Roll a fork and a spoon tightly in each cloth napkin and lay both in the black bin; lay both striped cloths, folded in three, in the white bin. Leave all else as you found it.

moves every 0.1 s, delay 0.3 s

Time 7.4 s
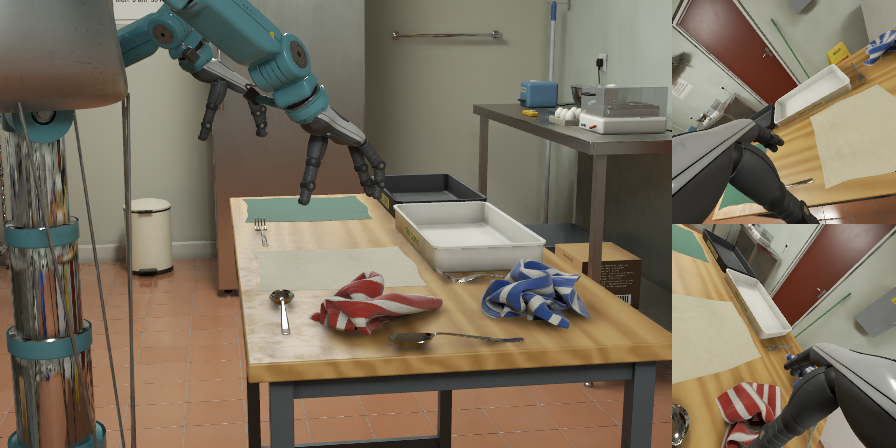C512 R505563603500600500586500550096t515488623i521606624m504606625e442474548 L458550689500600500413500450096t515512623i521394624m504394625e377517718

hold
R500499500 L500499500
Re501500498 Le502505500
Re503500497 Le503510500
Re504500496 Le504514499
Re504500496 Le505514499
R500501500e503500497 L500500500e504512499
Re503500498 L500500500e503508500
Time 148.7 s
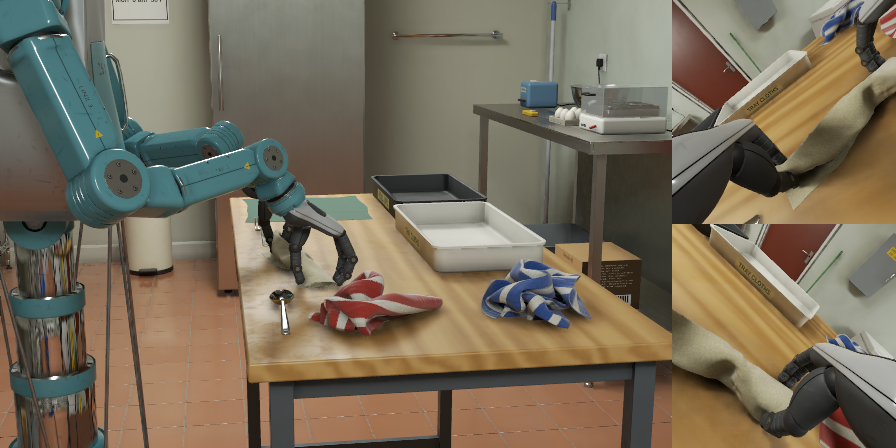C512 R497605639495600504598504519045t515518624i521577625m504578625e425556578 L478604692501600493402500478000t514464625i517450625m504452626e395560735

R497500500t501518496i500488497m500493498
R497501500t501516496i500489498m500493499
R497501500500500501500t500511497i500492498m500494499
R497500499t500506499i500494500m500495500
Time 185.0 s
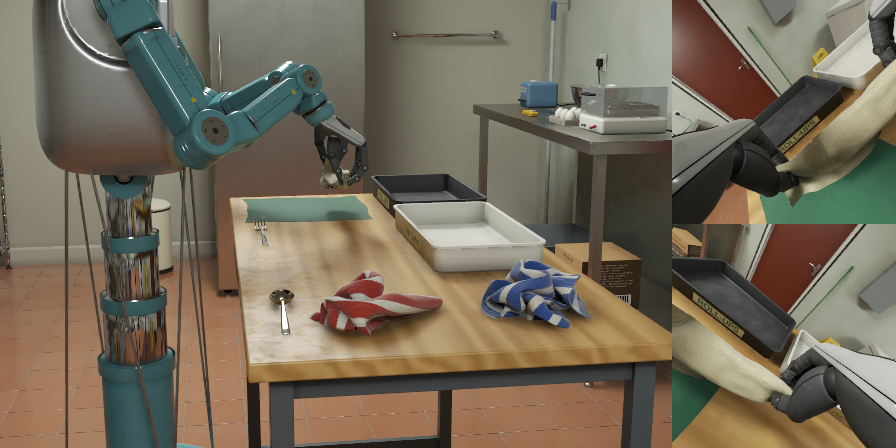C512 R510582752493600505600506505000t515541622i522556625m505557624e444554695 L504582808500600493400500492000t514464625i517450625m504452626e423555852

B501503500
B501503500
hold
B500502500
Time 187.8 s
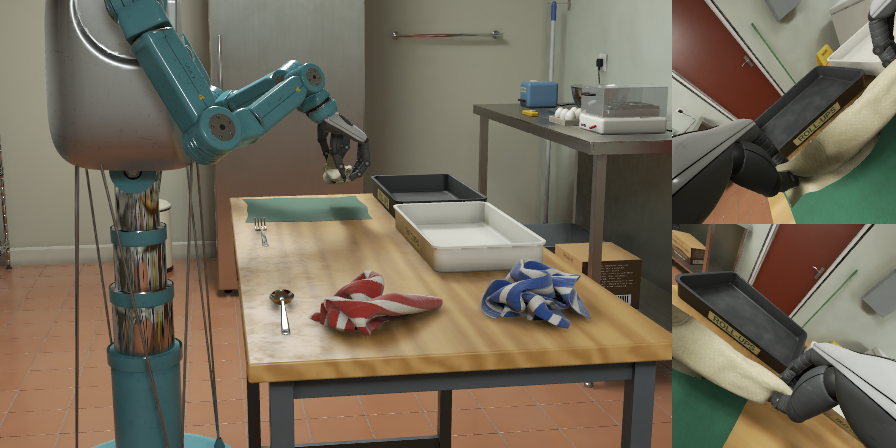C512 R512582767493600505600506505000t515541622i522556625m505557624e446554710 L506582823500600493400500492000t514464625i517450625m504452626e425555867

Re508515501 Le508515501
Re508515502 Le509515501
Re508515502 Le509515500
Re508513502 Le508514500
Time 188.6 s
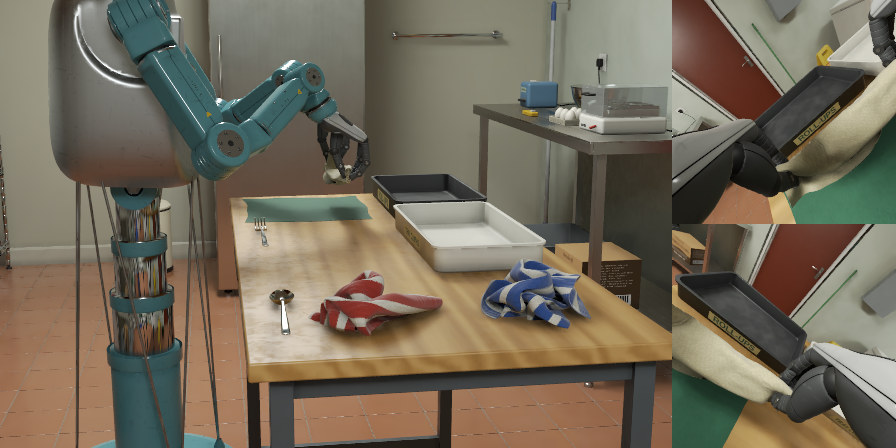C512 R512582767494600505600506505000t515541622i522556625m505557624e451564711 L506582823500600493400500492000t514464625i517450625m504452626e430565867

hold
hold
hold
R513498503500500497500 L513498503500500498500
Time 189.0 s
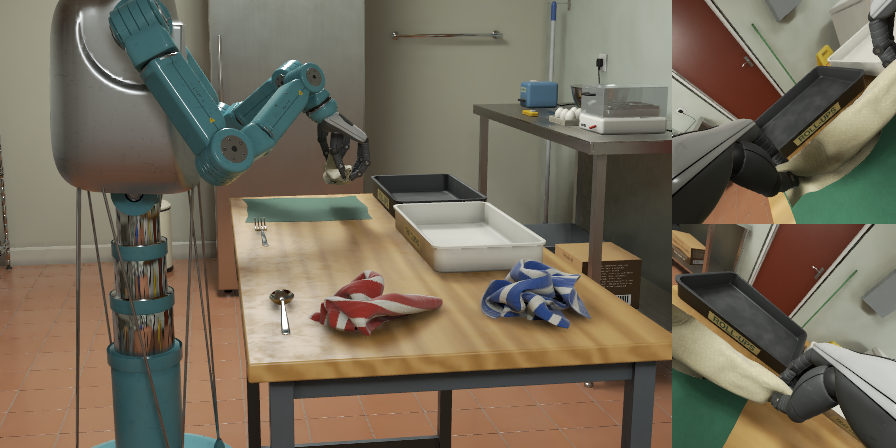C512 R512582767493600505600506505000t515541622i522556625m505557624e451564711 L506582823500600493400500492000t514464625i517450625m504452626e430566867

R526495507501500495500 L526496506501500495500
R533494509501500494500 L533495508501500493500
R534495508501500493500 L534495509501500493500
R534496508501500492500 L534496509501500493500
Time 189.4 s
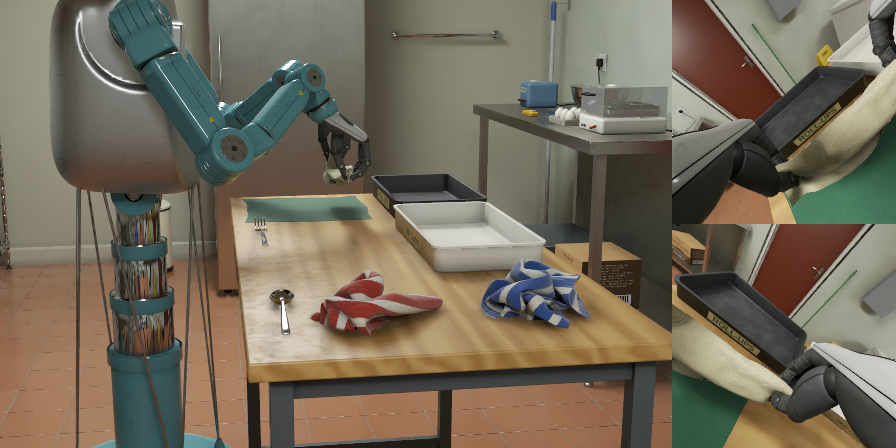C512 R515581768496600505600504505000t515541622i522556625m505557624e453563713 L509581824502600493400502492000t514464625i517450625m504452626e433564867

R535497508501500492500 L535497509501500492500
R536499508501500493500 L535499508501500492500
R536500508501500492500e515487504 L535500508501500492500
R535502508501500492500e517485501 L535502508500500493500
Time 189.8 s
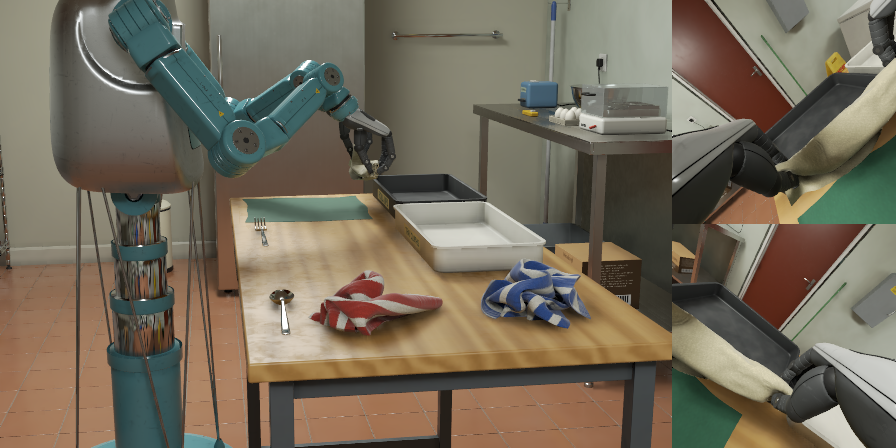C512 R530579771506600506600494505000t515541622i522556625m505557624e459560717 L524579827512599495401511492000t514464625i517450625m504452626e438561866

R535503506501500492500e514487505 L535503508500500493500
R534505507502500493500e510490511 L534505507501500492500
R533507507502500493500 L533506507501500492500
R532509506501500493500 L531509506501500493500
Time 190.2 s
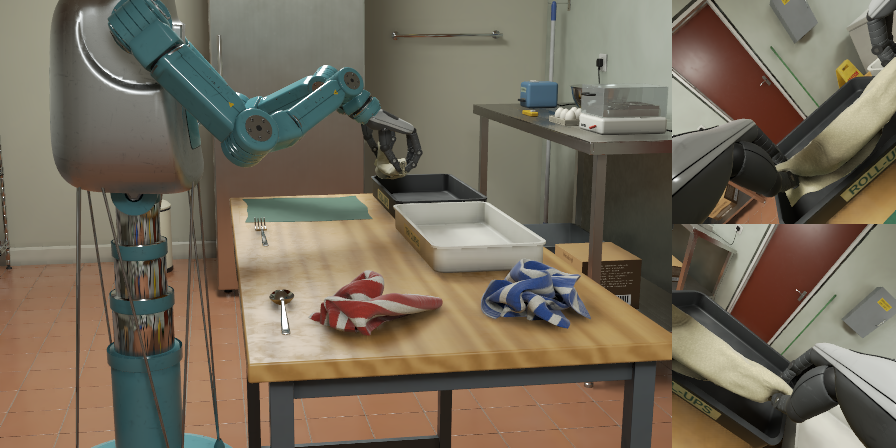C512 R546580775516599507599484505000t515541622i522556625m505557624e465554719 L539580831522597495403522492000t514464625i517450625m504452626e444558864

R530510505501500493500 L530509505501500493500
R528510505501500493500 L528511505501500494500
R526512505501500494500 L526512505501500494500
R524512504501500494500 L524512504500500494500
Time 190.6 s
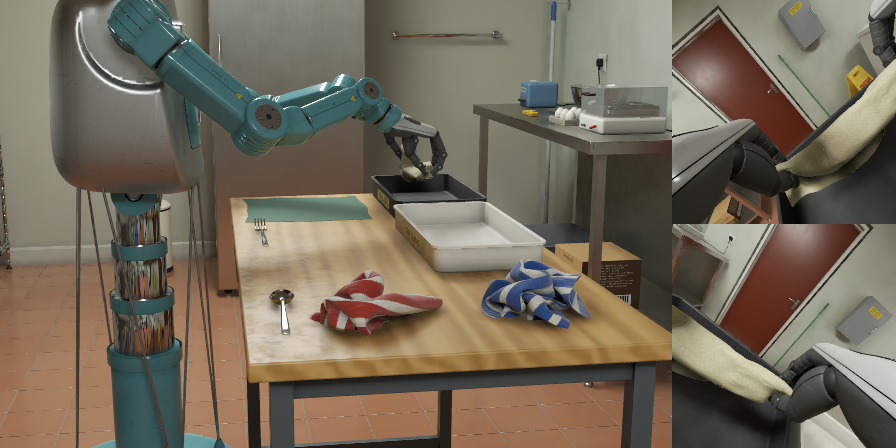C512 R560583777525596508597474505000t515542622i522556625m505557624e469550726 L554583833532595497405531493000t514464625i517450625m504452626e449554860

R522512503501500494500 L521512503500500494500
R518512503501500495500 L518512502501499495500
R515512503501500496500 L515511502501499496500
R509512501500500498500 L508511501500500498500
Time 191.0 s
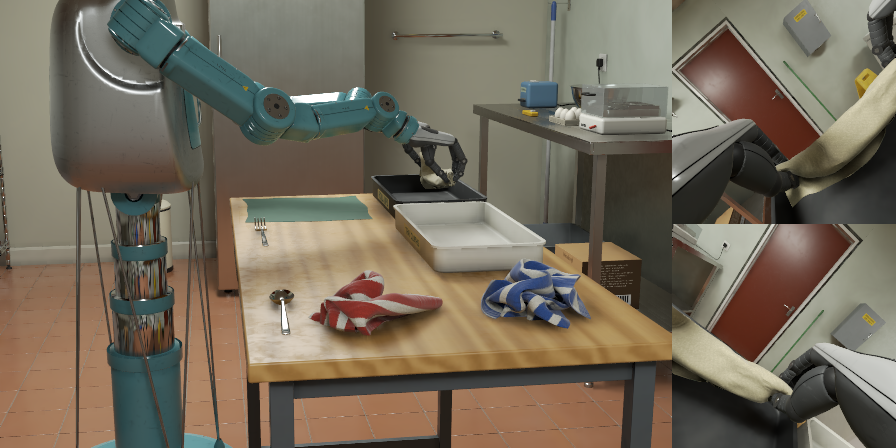C512 R571587779533594509594466505000t515542622i522556625m505557624e472545734 L565587835539592497408539493000t514464625i517450625m504453626e454550854

R502512500e504490509 L502512500
R498512500e502495504 L499513500
R497512499500500501500e501498503 L497512499500500501500
R496512499e499501502 L495512499
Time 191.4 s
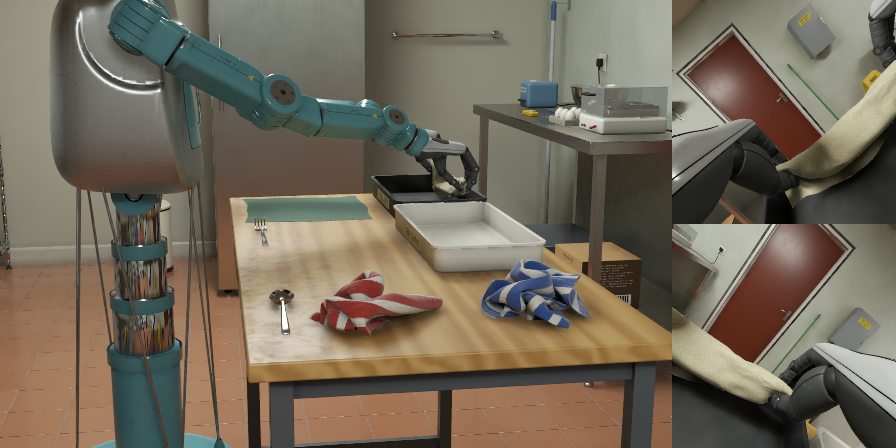C512 R577593780537592510593462505000t515542622i522556625m505557624e474539741 L570592836543590498410543493000t514464625i517450625m504453626e458547850

R495511499e498504498 L494512500
R492510499 L493510500
R491509498500500501500 L491509499500500501500
R490508498 L490508499
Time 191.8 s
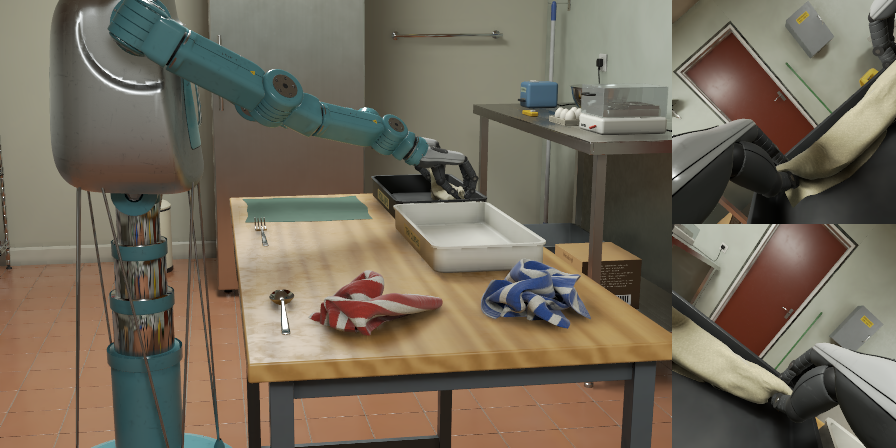C512 R576597780536593510593463505000t515542622i522556625m505557624e474539741 L569598835543590498410542493000t514464625i517450625m504453626e457548849

R489506499500500501500 L489506498
R489505498 L488505499500500501500
R488504499 L488504499
R487503498500500501500 L488503498
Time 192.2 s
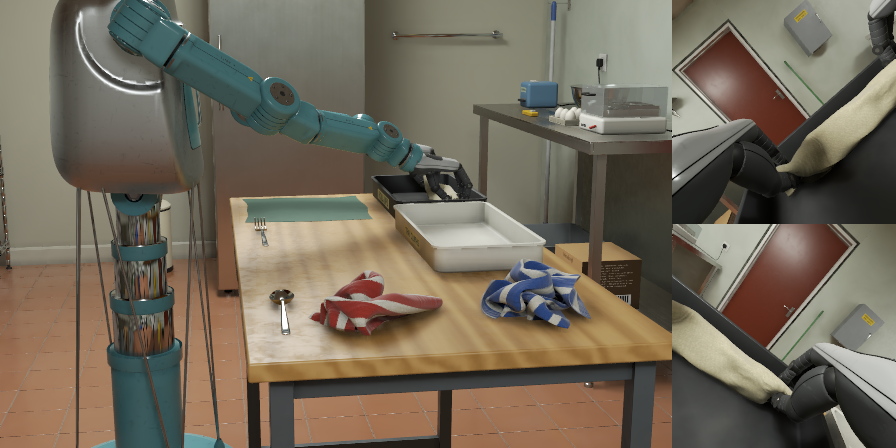C512 R572601779535593510593464505000t515542622i522556625m505557624e472545736 L565601835542591498409542493000t514464625i517450625m504453626e453552850

R489502498500500502500 L488503498499500502500
R495502499499500506500 L494503500499500506500
R501502500498500511500 L501502501499500511500
R504502501498500514500 L504503501498500514500
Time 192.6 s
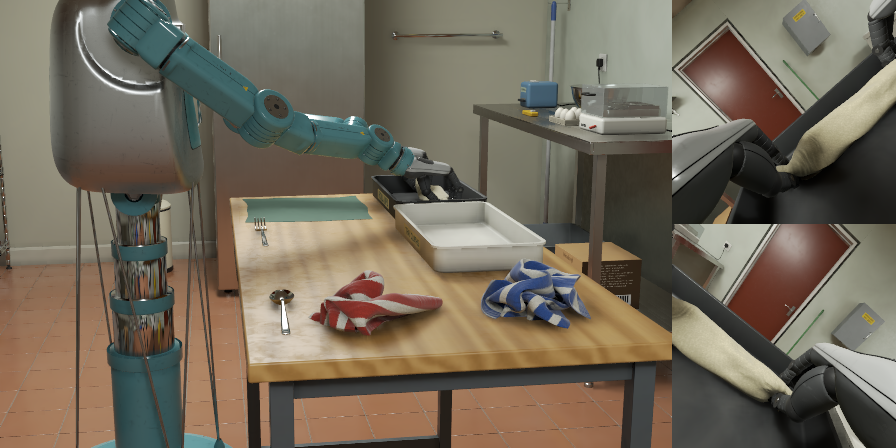C512 R566603778534593510594465505000t515542622i522556625m505557624e469550730 L560603834541591498409541493000t514464625i517450625m504453626e448557852

R504502501498500515500 L504503500498500515500
R504502501498500514500 L504504500498500515500
R504501501499500510500e510459542 L504504501498500514500
R501501501499500505500e505470532 L502504501499500509500
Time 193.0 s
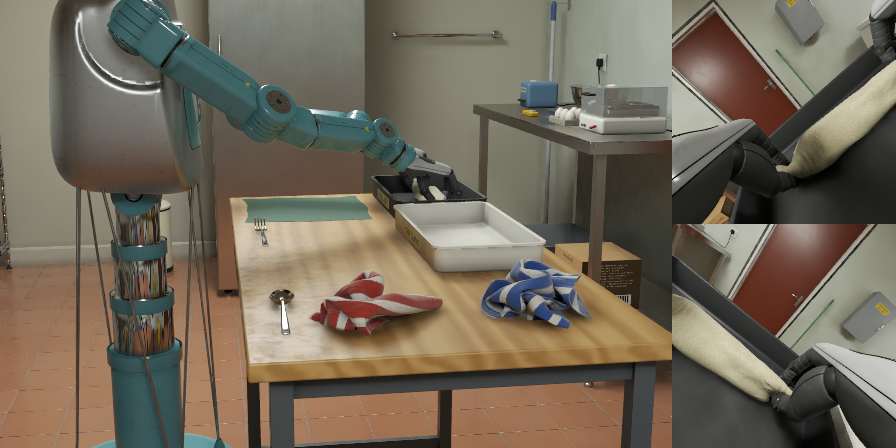C512 R566604778519598508598480505000t515542622i522556625m505557624e474542737 L559603834526596496404526492000t514464625i517450625m504453626e455550852

L500504500
hold
hold
R501501499e500506493
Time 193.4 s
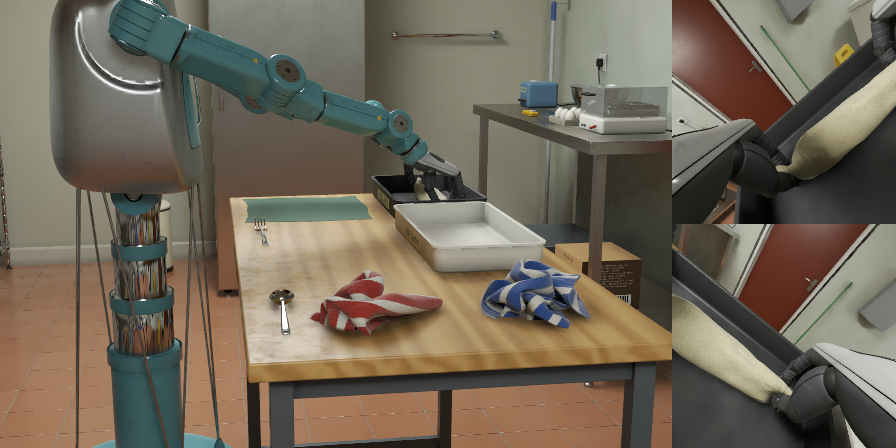C512 R566604779507600506600492506000t515541622i522556625m505557624e476530749 L560603835511599494401511492000t514465625i517450625m504453625e461541848

R500501499t501505498i499496498m500500499 Lt502485494i503508497m500500498
R500501499t500490501i499508500m500510500 L499503500t501502498i504492500m499489500
R500500500501500499500t500479502i500517501m500517501 L499503500500500499500t500515499i503479501m500474500
Rt500477502i500519501 Lt500519500i501475500m500476501
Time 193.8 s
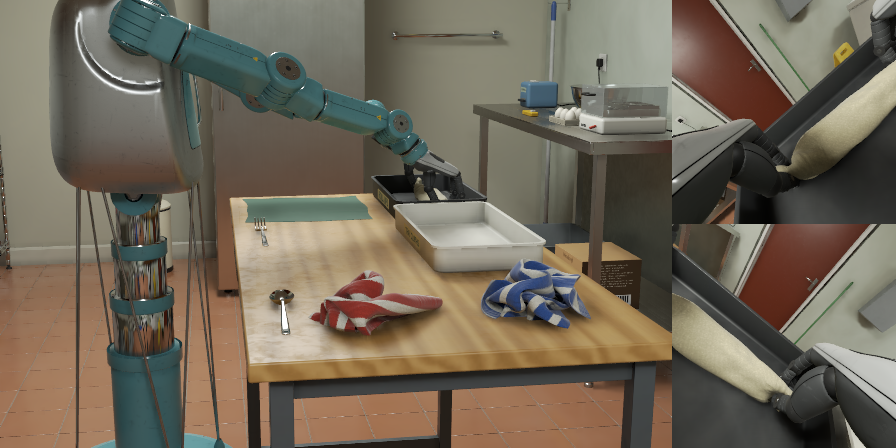C512 R566604779507600506600492505001t515541622i522556625m505557624e476532746 L560603834511599494401510492000t514465625i517450625m504453625e461542848

Rt500485501i500512500m500509500 L500500500i501478499m500481500
R499500499t500490500i500504500m500503500 Lt500512500i500491499
Rt500493500e501501493 L500501501500500499500t500508500i500498500m500498500
R500500500500500499500
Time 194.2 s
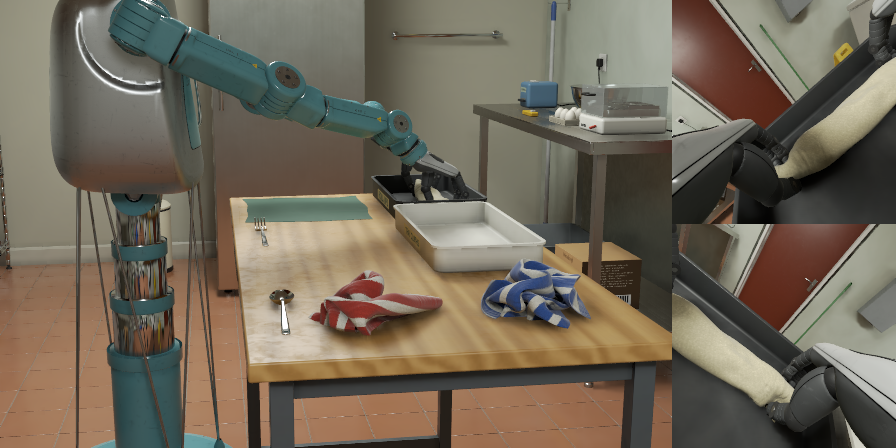C512 R566603779508599507599491505035t515523624i521574625m504573625e476535743 L560604834512599494401511492033t515477624i521429626m504428626e461543849

R500500500 L499501500t499505500i500501500
R500500500500500499500t499498501 L499501500500500499500i500501500
Rt499499501 Lt499503501
R500500500t499500501 L500500500t499502501
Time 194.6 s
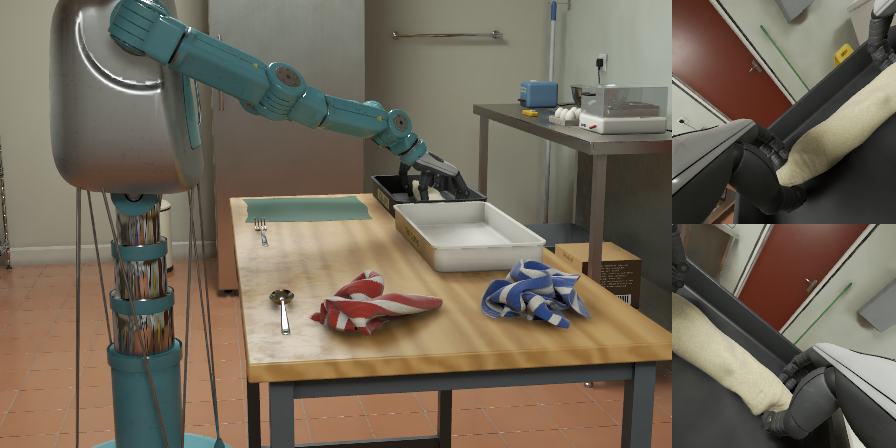C512 R566603778509599507599491505044t515516624i521575625m504575625e476536741 L560603835512599494401512492044t516484624i521424625m504424625e460543849

R499500500t500501500 Lt499501501
R499500500500500499500t500502500 L499501500500500499500t499500500
R500499500 L499500500
R499494499 L499495501501500499500t500499500
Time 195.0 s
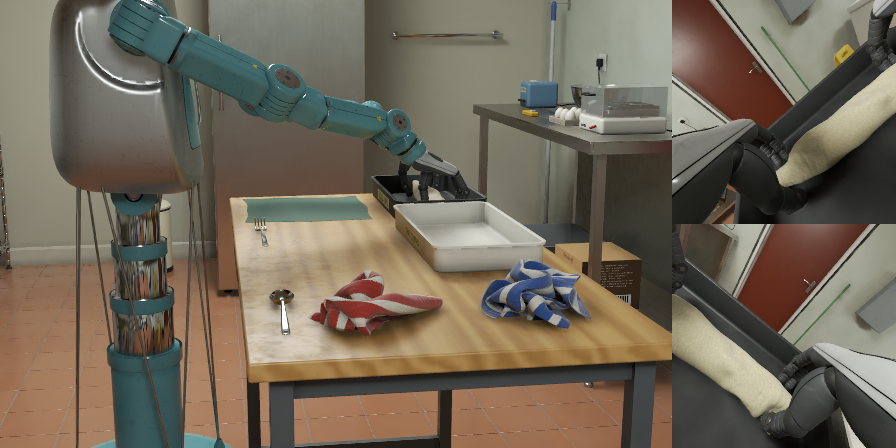C512 R566603778509599507599490505044t515515625i521575625m504575625e476537739 L560603834513599494401512492045t515485624i521425625m504424625e460544849

R498489498500500499500t500501500e502503481 L498489502t500499500
R497487497e503502479 L497486502500500498500t500498500e494505513
R497486497501500499500 L497485502
R497486498501500499500 L497486502500500499500
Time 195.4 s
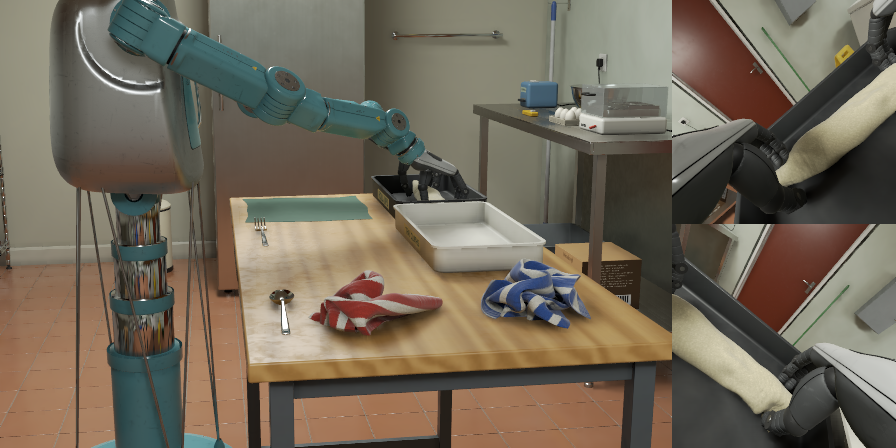C512 R565601778510599507599489505043t515517625i521575625m504575625e476538735 L559602835514599495401513492044t515484624i521425625m504424625e458546851

R497487497500500499500 L497486502500500499500
R497487497 L497486502
R497486497500500499500 L497486502500500499500t500499500
R498486497 L497487502
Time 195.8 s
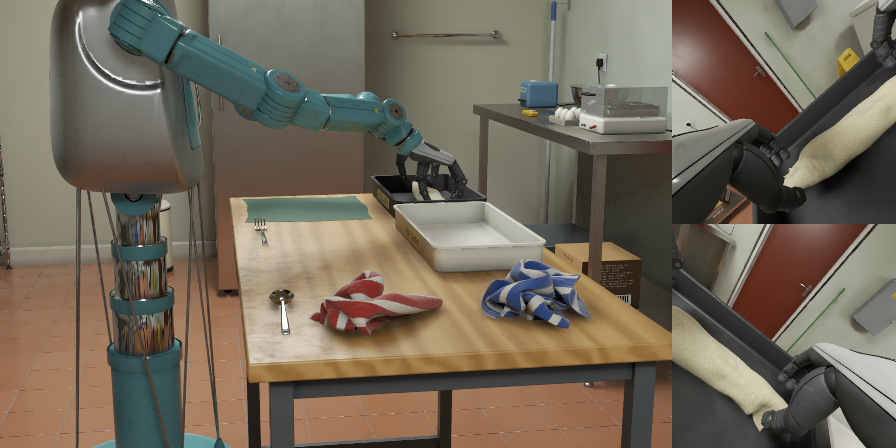C512 R564596777512599507599487505042t515518625i521575625m504575625e477539727 L558596836516599495402515492043t515483624i521425625m504424625e456548856

R496486497t500503500i500497500m500498500 L496487502t500497500i500503500m500503500
R489486497t500506500i500495500m500495500 L489486501t500495500i500505500m500505500
R481487495500500502500i500495500 L481485500500500502500t500495500i500505500m500505500
R477486494500500503500t500503499i500499500m499500500 L477485500500500503500t500499500i500501500m500501500
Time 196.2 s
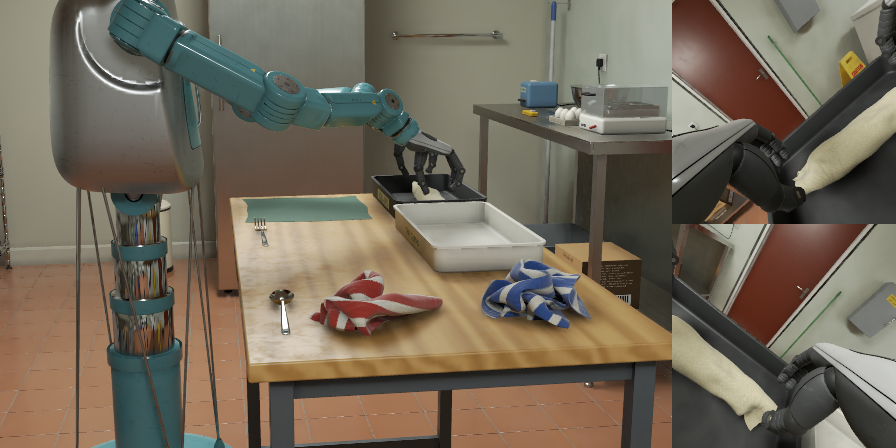C512 R563590776514599507599486505042t515518625i521575625m504575625e477539723 L557590836517598495402516492042t515482624i521425625m504425625e455548859

R477486494500500503500t500508498i500495499m500498499 L476485500499500503500t501494499i500503499m500502499
R477487494499500504500t500502500i500498500m500499500 L477486500499500503500t500498500i500501500m500501500
R477486494499500504500t500506499i500495499m500497500e499497482 L477486500500500504500t500496499i500503500m500502500
R478486494499500503500t501510498i500493499m500496500 L477486500500500504500t500492498i500506499m500503499
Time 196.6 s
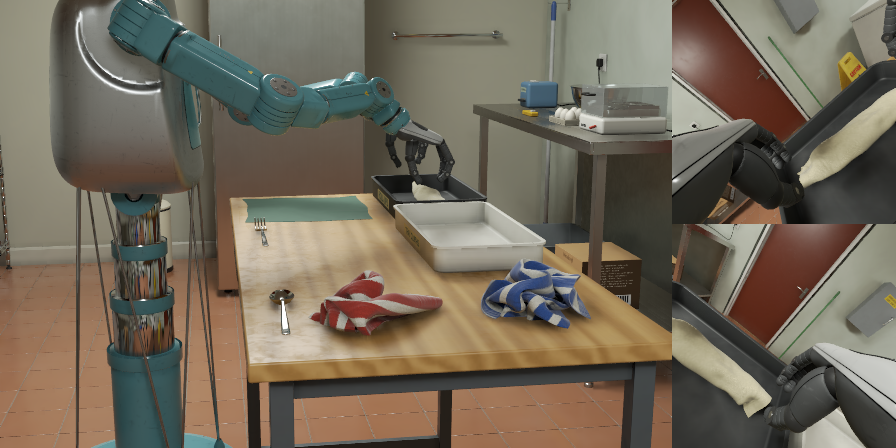C512 R555584774511599507599488505032t515523624i521571625m504572625e475540714 L549583837515599495401514492033t515478624i521429625m504429625e450552864

R479487494500500503500t500497500i500502500m500500501 L479487500499500503500t500501500i500500501m500501500
R487492496 L487491500i500498501
R495497499i500505501m500502500 L495497500500500501500m500499501
hold
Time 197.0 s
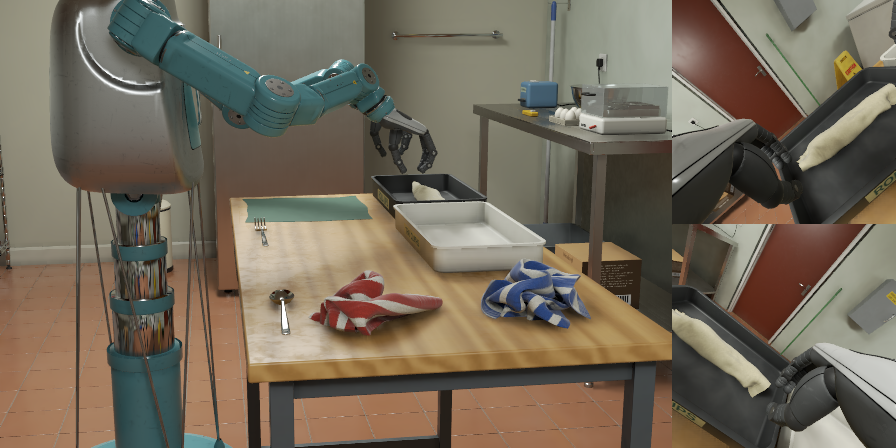C512 R545578771507600506600493505018t516532623i521564624m504568625e474540707 L539577837510599494401510492022t515471623i521434625m504432625e446554869

Rt500499501
L500499500
R500494500e495503506 L500494500e499495497
R500485500e489504513 L500485500e498489492
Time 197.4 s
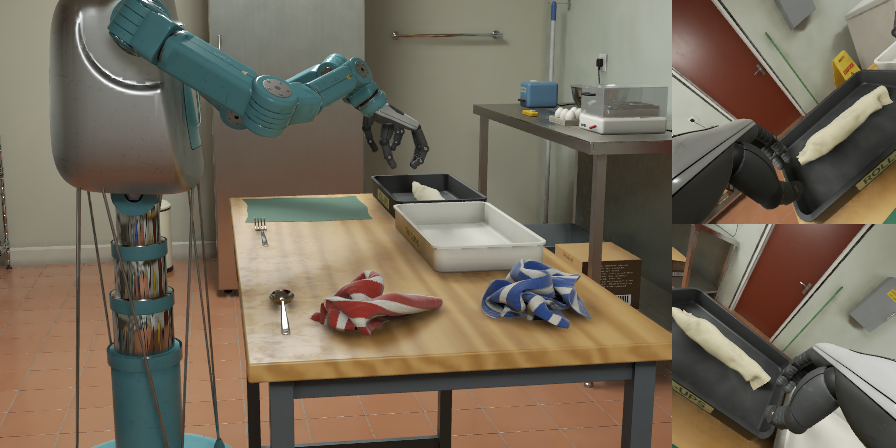C512 R543577771506600506600494505030t515524624i521569625m504570625e474540706 L536576837509599494401509491029t515475624i521431626m504431625e446554869

R500478500e487500516 L500478499e497484488
R500477500e487496517 L500476500e498483488
R500479500e488494517 L500479500e498483488
R500485500e487494516 L500485501e496484489
